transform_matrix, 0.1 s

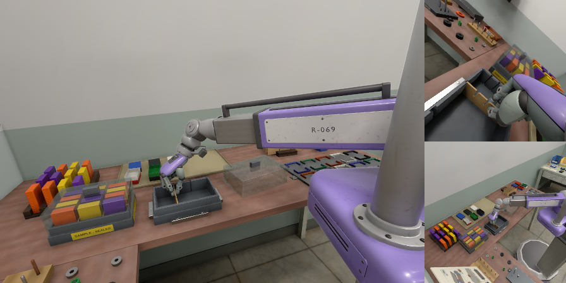R 326 578 52, -2 -2 -100, -39 92 -1, 0, tips 15 39 123, 24 54 121, 6 53 123, -8 29 64, -17 31 56. Base. Camera -283 418 441, 95 2 -33, 1 -100 -5
matrix: -0.920 -0.390 -0.024 0.326 -0.390 0.921 -0.020 0.578 0.030 -0.009 -1.000 0.052; gripper: 0.000; thumb: 0.015 0.039 0.123; index: 0.024 0.054 0.121; middle: 0.006 0.053 0.123; ring: -0.008 0.029 0.064; little: -0.017 0.031 0.056
base: 0.000 0.000 0.000

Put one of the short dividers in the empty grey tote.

matrix: -0.920 -0.390 -0.023 0.326 -0.390 0.921 -0.020 0.578 0.029 -0.009 -1.000 0.051; gripper: 0.002; thumb: 0.015 0.037 0.123; index: 0.024 0.055 0.121; middle: 0.006 0.054 0.123; ring: -0.008 0.029 0.063; little: -0.017 0.031 0.057
